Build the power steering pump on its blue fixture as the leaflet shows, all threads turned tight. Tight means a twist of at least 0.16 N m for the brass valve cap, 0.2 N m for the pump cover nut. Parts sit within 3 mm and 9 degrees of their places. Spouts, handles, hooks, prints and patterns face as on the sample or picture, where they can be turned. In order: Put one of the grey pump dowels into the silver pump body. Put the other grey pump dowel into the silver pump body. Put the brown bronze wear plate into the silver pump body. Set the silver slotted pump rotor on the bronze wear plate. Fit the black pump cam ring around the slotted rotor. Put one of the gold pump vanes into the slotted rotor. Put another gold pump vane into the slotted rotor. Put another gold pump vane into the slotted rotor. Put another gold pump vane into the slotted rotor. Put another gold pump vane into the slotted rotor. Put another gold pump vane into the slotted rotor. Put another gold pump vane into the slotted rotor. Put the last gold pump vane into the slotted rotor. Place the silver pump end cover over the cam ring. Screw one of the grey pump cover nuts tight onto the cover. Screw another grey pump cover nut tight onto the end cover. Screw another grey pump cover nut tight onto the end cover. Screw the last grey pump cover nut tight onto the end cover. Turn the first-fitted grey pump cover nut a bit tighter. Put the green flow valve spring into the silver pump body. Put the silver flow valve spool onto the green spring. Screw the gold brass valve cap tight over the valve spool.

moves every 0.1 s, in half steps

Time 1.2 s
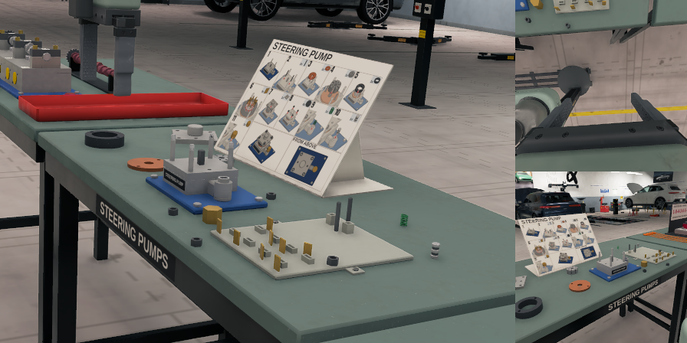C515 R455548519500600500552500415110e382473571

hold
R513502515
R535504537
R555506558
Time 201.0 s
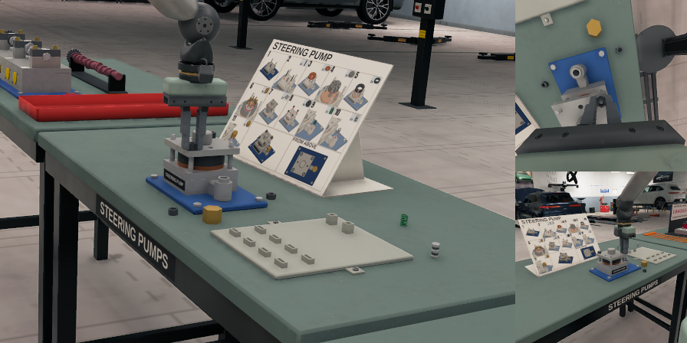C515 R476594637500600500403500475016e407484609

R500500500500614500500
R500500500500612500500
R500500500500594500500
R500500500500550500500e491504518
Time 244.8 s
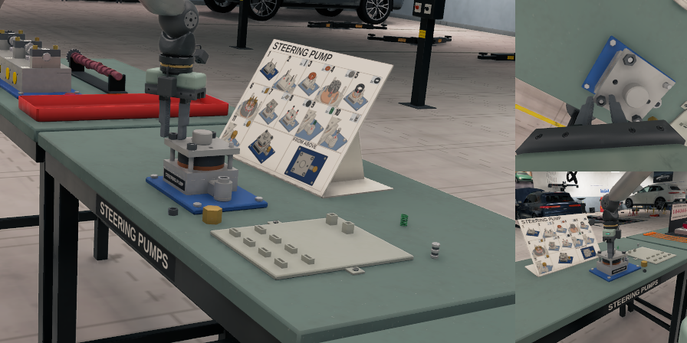C515 R465594656500600500596500471028e412484603

R499500498500388500500
R500500500500388500500
R500502500498388501500
R500502500498388501500
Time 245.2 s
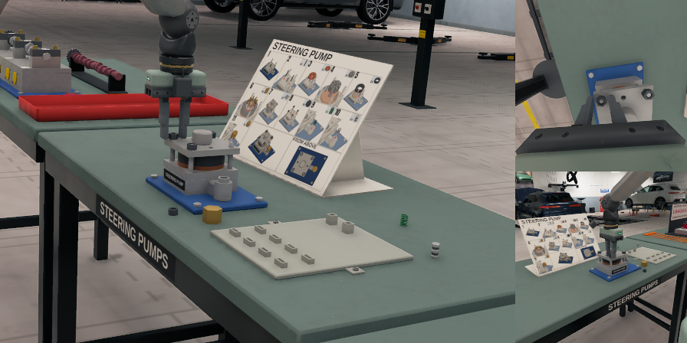C515 R465594656500600500584500555028e415485599

R500500500500388500500
R502498499500386500500
R500500500501388502500
R500502500501390502500
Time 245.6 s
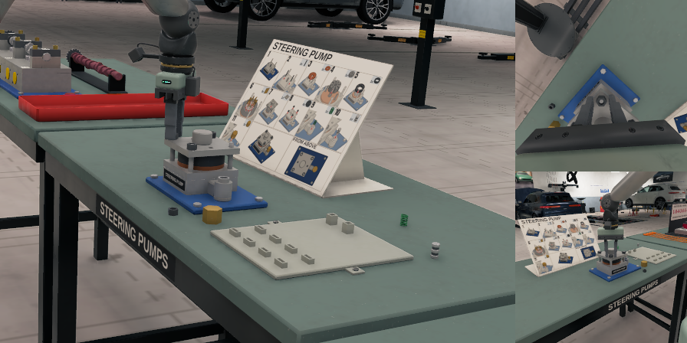C515 R465594656500600500512500599028e420486595

R500500500500426500500
R500500500500474500472
R500500500500496500500
hold
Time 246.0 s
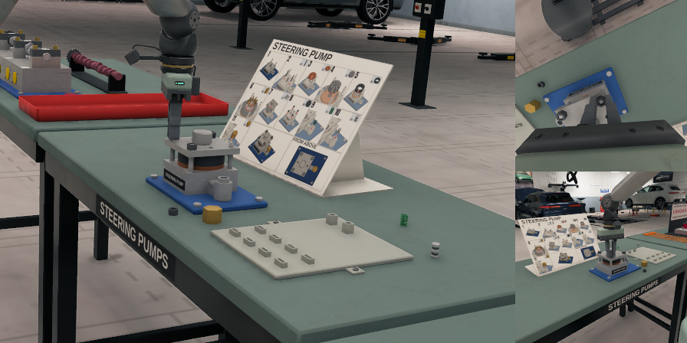C515 R465594656500600500479500598016e422487593

hold
R500500500500504500500
R500500500500540500500
R500500500500586500500
R499500498500608500500
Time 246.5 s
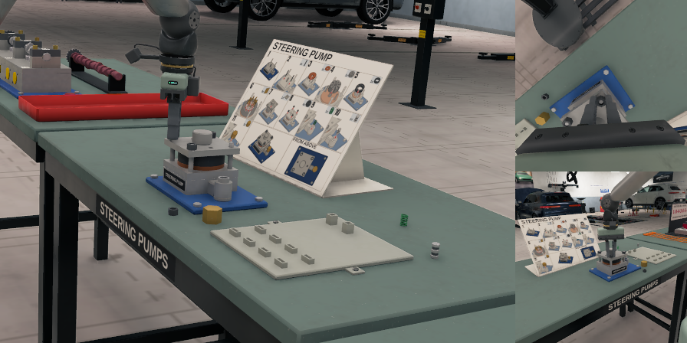C515 R465594656500600500512500599016e420486595

R499500498500612500500
R499500498500612500500
R499500498500610500500
R499500498500586500500
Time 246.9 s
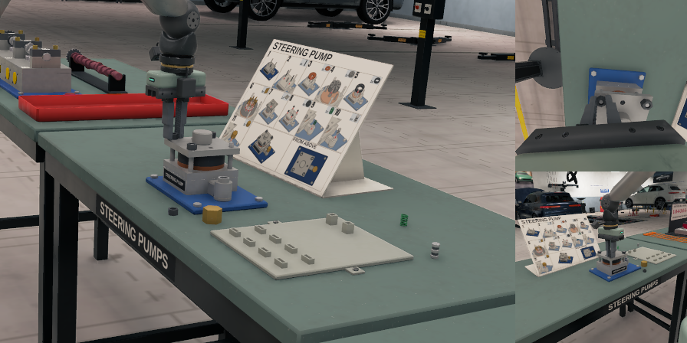C515 R465594656500600500583500556016e416485599

R499500498500558500500
R499500498500542500500
R499500498500536500500
R499500498499536498500
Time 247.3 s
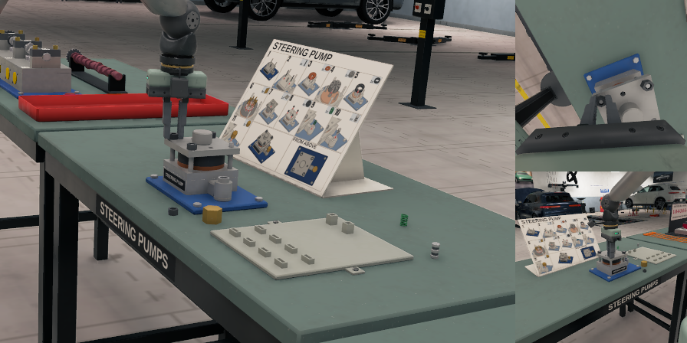C515 R465594656500600500598500522016e414485601

R499500498499540498500
R499500498500564500500
R499500498500592500500
R499500498500608500500
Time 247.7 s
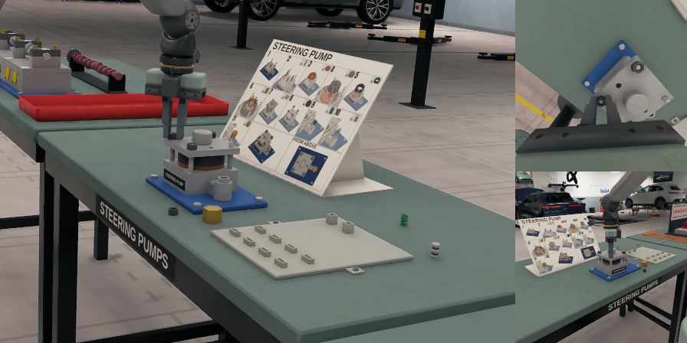C515 R465594656500600500596500472016e412484603

R499500498498612501500
R499500498498612501500
R499500498498612501500
R499500498498614501500
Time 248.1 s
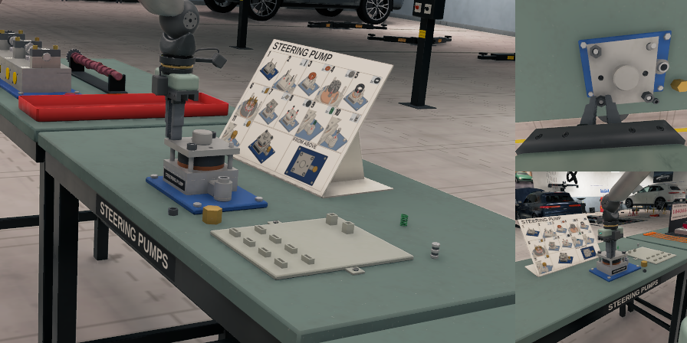C515 R465594656500600500540500409016e408484607

R499500498498614501500
R499500498500612500500
R499500498500612500500
R499500498500614500500
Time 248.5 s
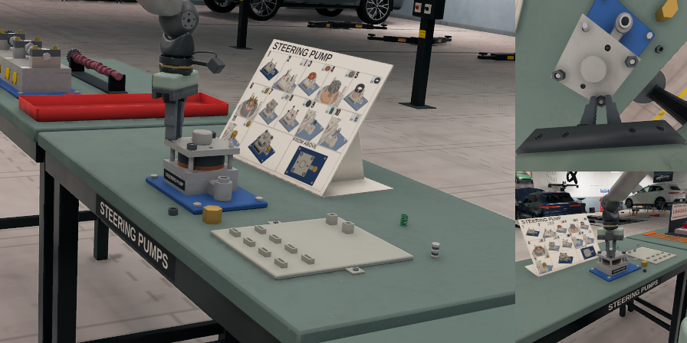C515 R465594656500600500456500410016e405484611

R499500498500614500500
R499500498501612502500
R499500498501612502500
R500500500500612500500
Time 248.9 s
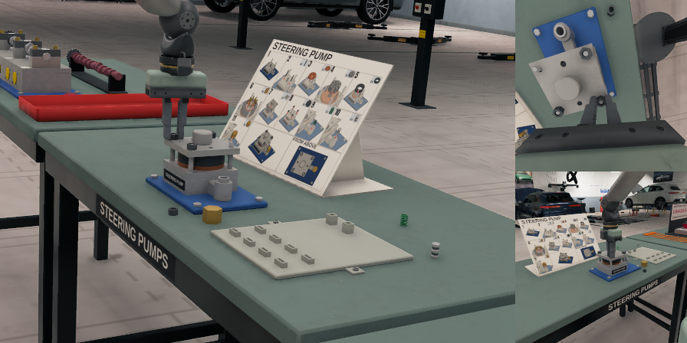C515 R465594656500600500403500477016e402485615

R500500500500610500500
R500500500500574500500
R500500500500528500500
hold
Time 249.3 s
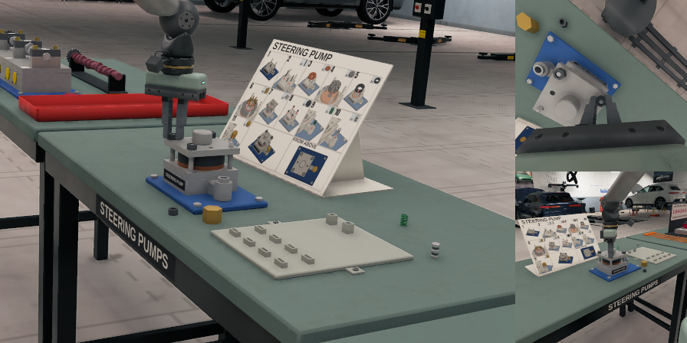C515 R465594656500600500405500531016e399486618

hold
R500500500500498500512
hold
R500500500500500500500
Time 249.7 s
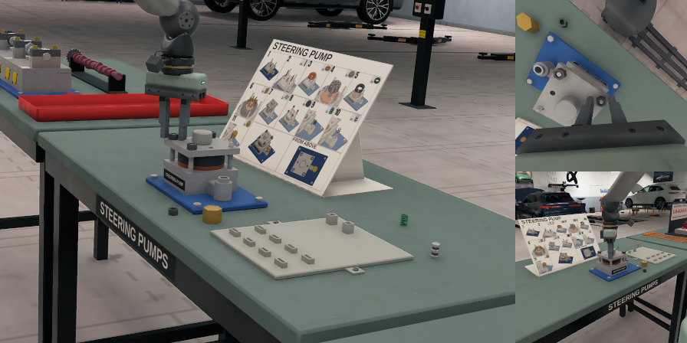C515 R465594656500600500405500531028e399486618

hold
R500500500500484500500
R500500500500444500500
R500500500500410500500
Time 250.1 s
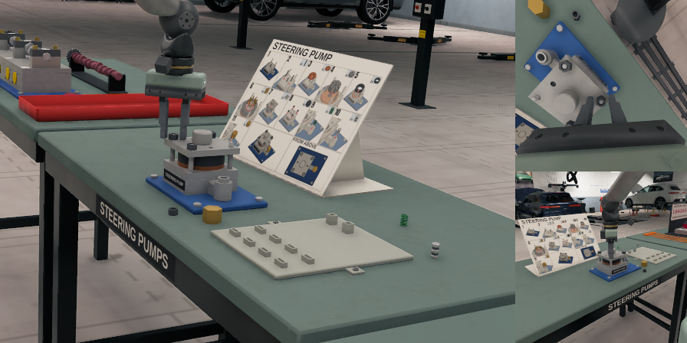C515 R465594656500600500400500502028e400485617

R499500498500400500500
R500500500500400500500
R500500500500398500500
R500500500500398500500
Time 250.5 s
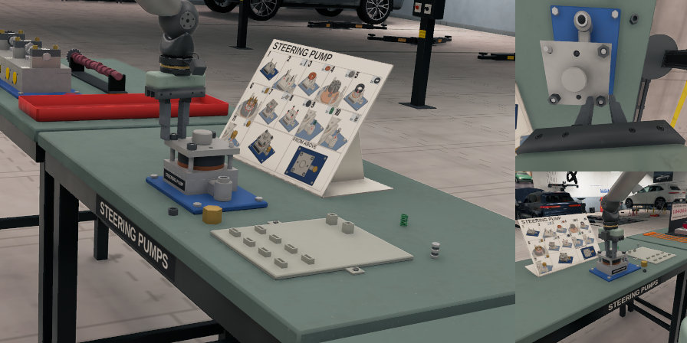C515 R465594656501600500421500438028e403485613

R500500500500400500500
R500500500500400500500
R500500500498398501500
R500500500498398501500
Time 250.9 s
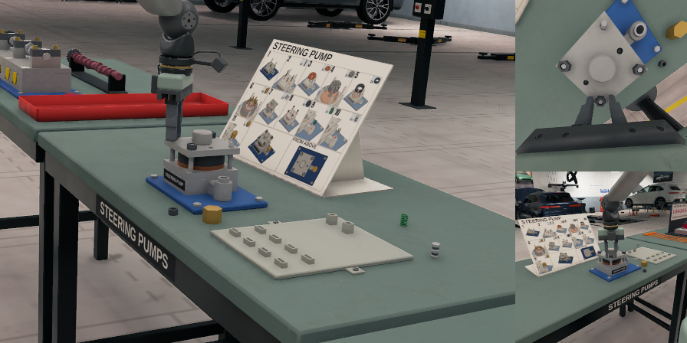C515 R465594656500600500498500400028e406484609

R500500500501400502500
R500500500501400502500
R500500500500398500500
R500500500500398500500
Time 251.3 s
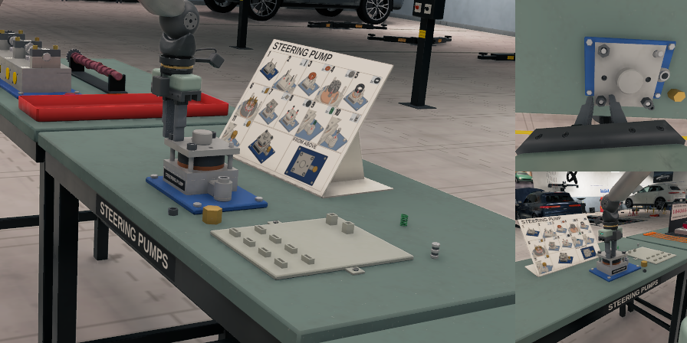C515 R465594656500600500569500428028e410484606

R500500500500400500500
R500500500500416500500
R500500500500456500500
R500500500500488500472
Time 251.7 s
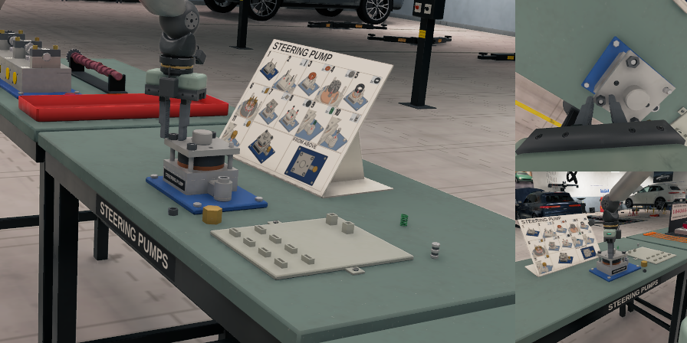C515 R465594656500600500595500469028e412484603

R500500500500498500500
hold
hold
R500500500500520500500
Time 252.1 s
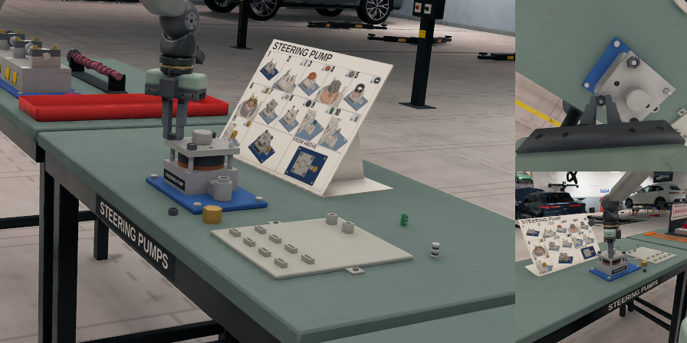C515 R465594656500600500595500469016e412484603

R500500500500564500500
R500500500500598500500
R500500500500610500500
R500500500500612500500
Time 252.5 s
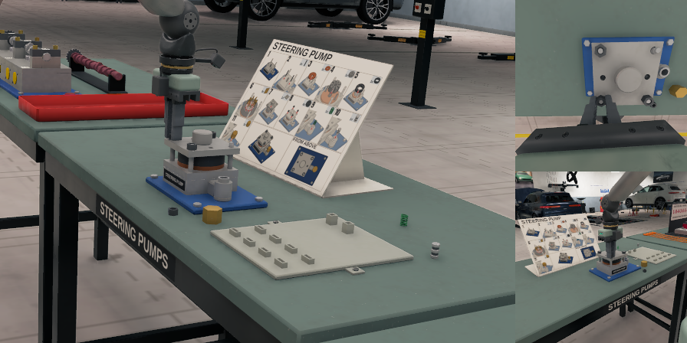C515 R465594656500600500557500418016e409484606

R500500500500612500500
R502500499500614500500
R502500499500614500500
R502500499500614500500
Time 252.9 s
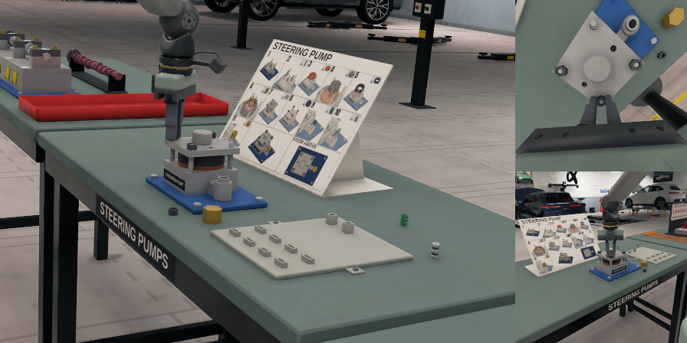C515 R465594656500600500465500406016e406484610

R501500497500616500500
R500500500500472500500
R500500500500422500500
hold
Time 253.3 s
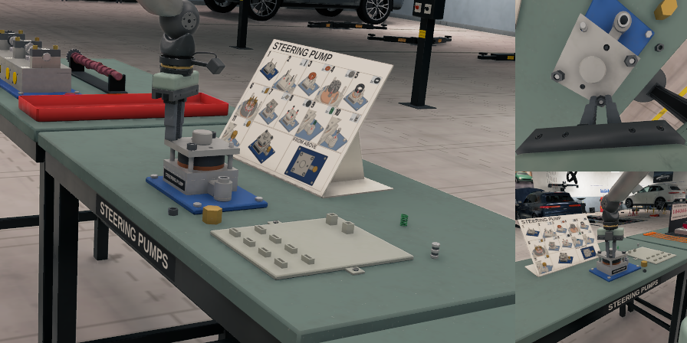C515 R465594656500600500465500406016e406484611

hold
hold
R500500500500512500500
R500500500500526500500
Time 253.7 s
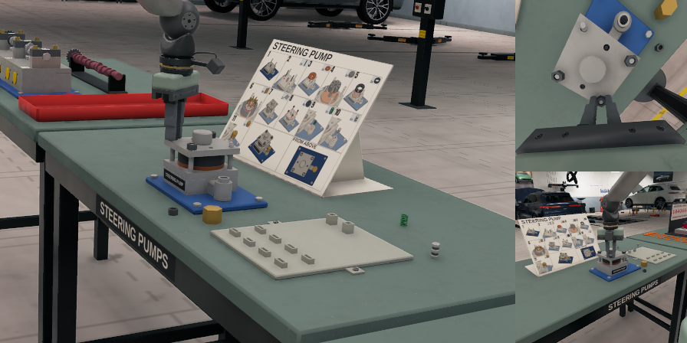C515 R465594656500600500461500408016e406484611

R500500500500522500500
R500500500500512500500
hold
hold
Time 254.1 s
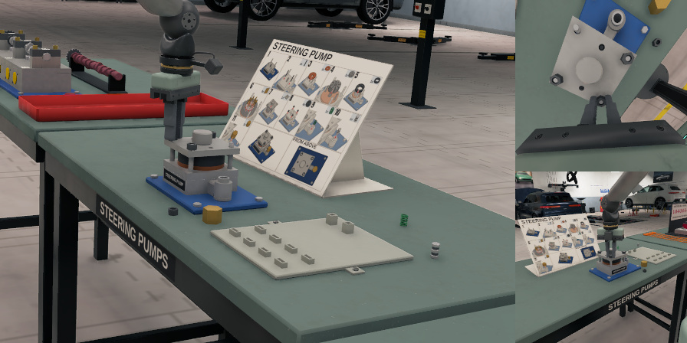C515 R465594656500600500456500410016e405484611

R500500500500504500512
hold
hold
hold
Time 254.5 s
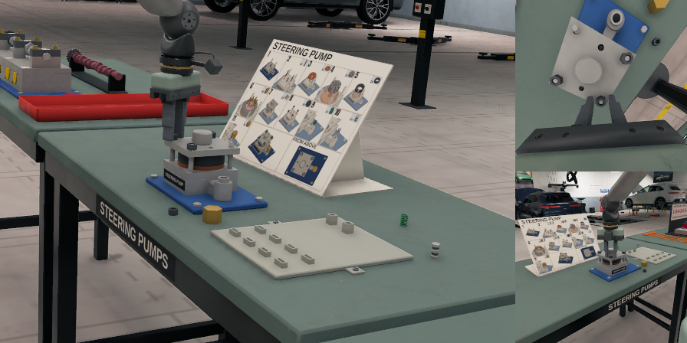C515 R465594656500600500455500411028e405484611

hold
hold
R501478491
R501458478500494500500
R506462449500474500500
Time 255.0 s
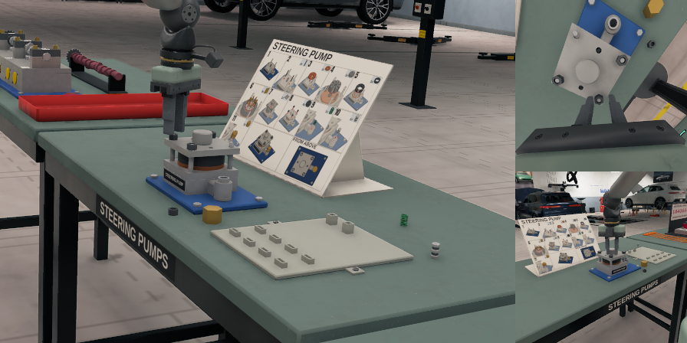C515 R465589653500600500456500410028e403483608

R511482420500454500503
R513500405500438500500
R511514401500430500500
R513528401498428501500
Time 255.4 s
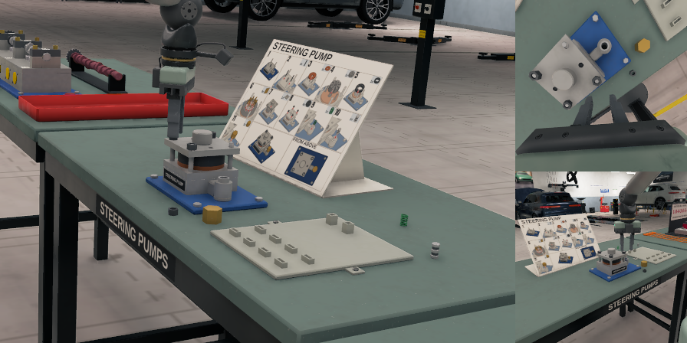C515 R468589634500600501499501400031e402479598

R512538403498426501500
R511552414500426500500
R510566429500428500500
R508572453500436500500
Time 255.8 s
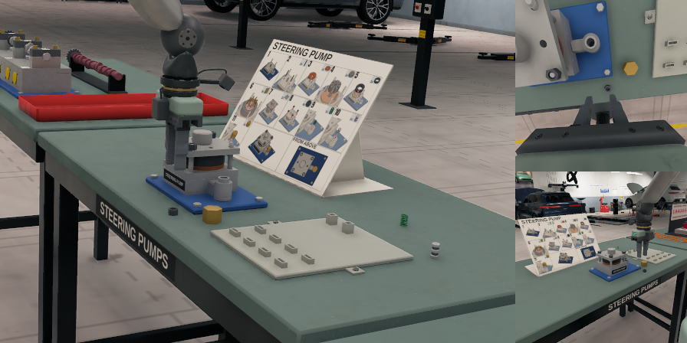C515 R471598616500600500547501412031e408480592

R503564476499448498500
R499538492499470498500
R499512498
hold
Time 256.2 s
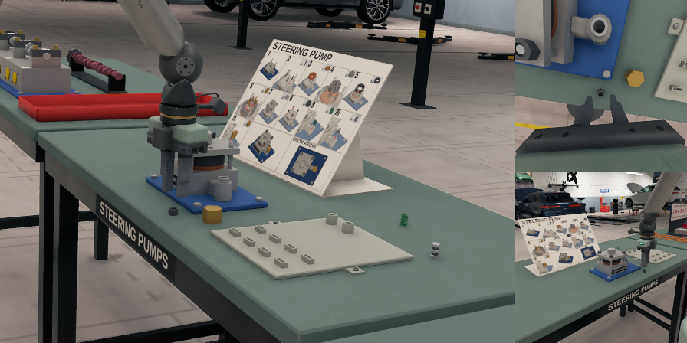C515 R471609611500600500572500431031e414483592

hold
R500518500
R500536500
R498542501
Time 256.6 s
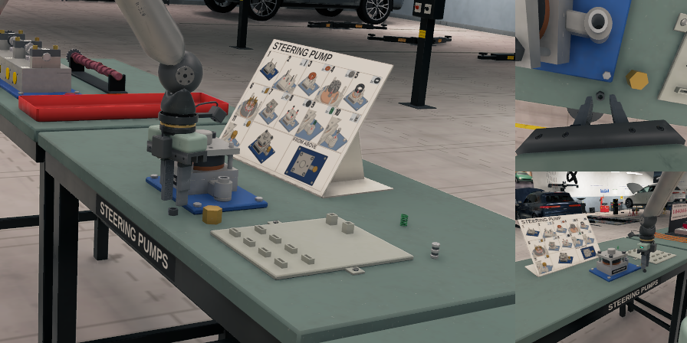C515 R471614611500600500572500431031e417484593

R498536501
R500522500
hold
hold
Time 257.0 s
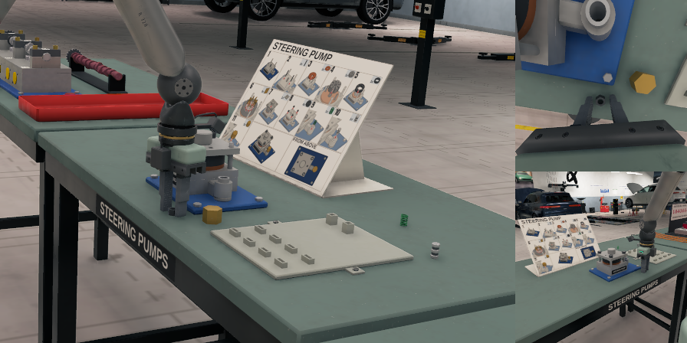C515 R471618611500600500572500430031e420486595

R500500500500500500469
hold
hold
hold
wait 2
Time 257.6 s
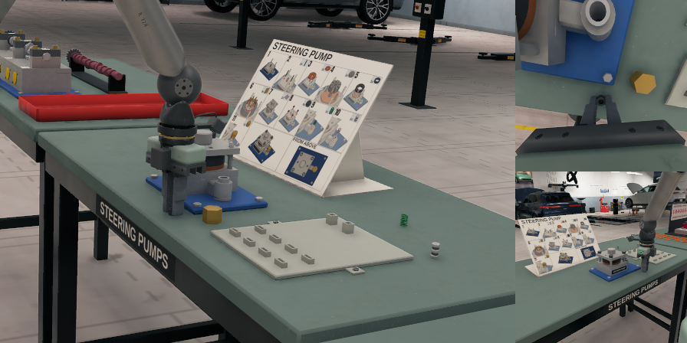C515 R471618611500600500572500430016e420486595

R501474502
R502446506
R509422514
R516410524498494501500
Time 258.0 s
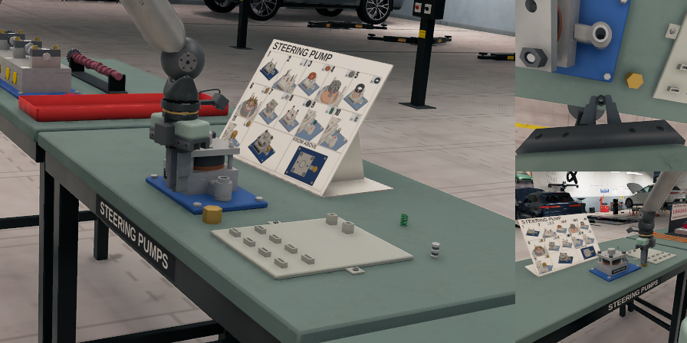C515 R473605614500600500572500431016e414483593

R523416537499470503500
R531428549501444502500
R541446560500428500500
R544460568500418500500
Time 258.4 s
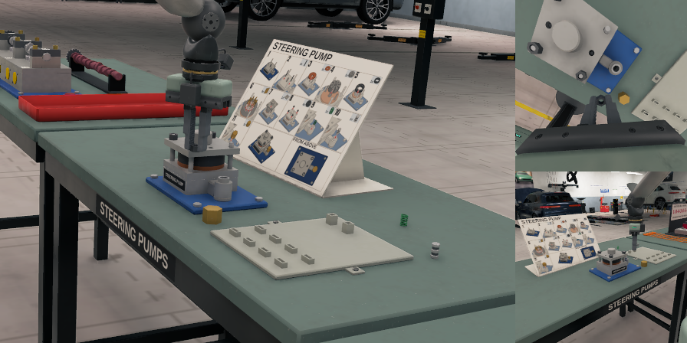C515 R479591623500600500593500462016e411481592

R547472573500414500500
R548478575502412499500
R548484575502414499500
R544492570500422500500
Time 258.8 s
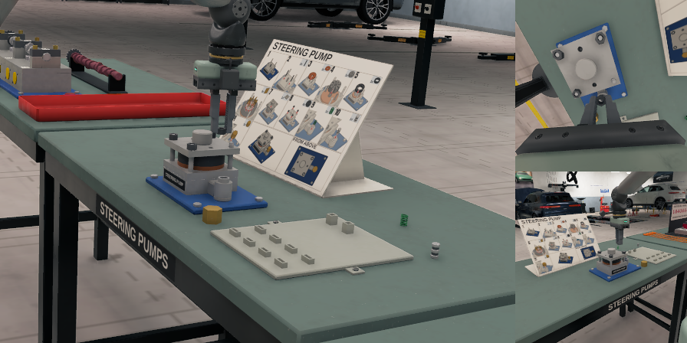C515 R490586642499600500594501535016e421487596

R532512552500448500500
R519528532502476499500
R509522514
hold
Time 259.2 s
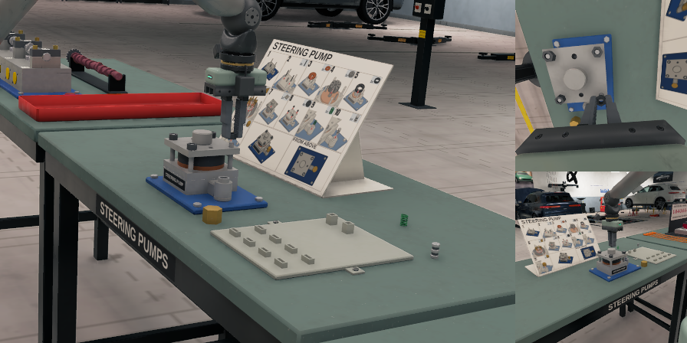C515 R494590648499600500586501551016e428493600

R500500500
hold
hold
R499504498
R499508498499500498500
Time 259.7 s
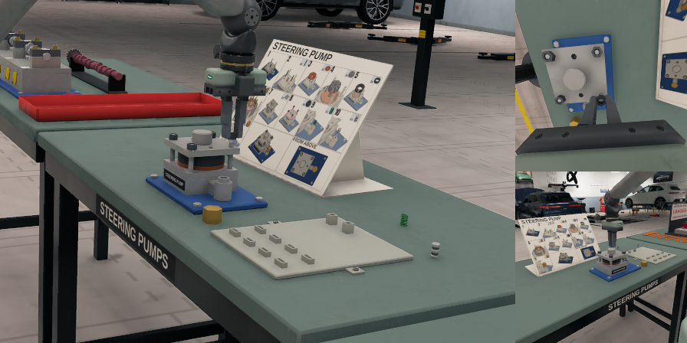C515 R494590648500600500586500551016e428493600

R500508500
R500508500
R502510499
R502508499
